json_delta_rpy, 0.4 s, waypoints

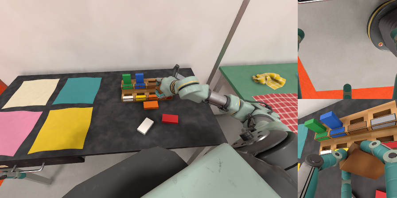R 510 -328 981, 80 -1 -60, -54 -44 -72, 36, tips 0 -9 146, 30 16 150, -31 15 149. L 378 379 951, 0 0 -100, 0 -100 0, 142, tips 0 82 147, 71 -41 147, -71 -41 147. Base. Head -28 49. Camera 93 -37 1450, 58 -31 -75, -48 -88 0

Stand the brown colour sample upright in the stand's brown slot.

{"right": {"position": {"x": 79.3, "y": -22.8, "z": 0.1}, "rotation": {"roll": 13.2, "pitch": -18.6, "yaw": -20.0}, "grip": 0.15, "thumb": {"thumb_x": 0.0, "thumb_y": 2.1, "thumb_z": -0.9}, "index": {"index_x": -10.3, "index_y": -3.2, "index_z": -2.4}, "middle": {"middle_x": 10.3, "middle_y": -2.7, "middle_z": -2.5}}, "left": {"position": {"x": 0.2, "y": 0.2, "z": -0.1}}}
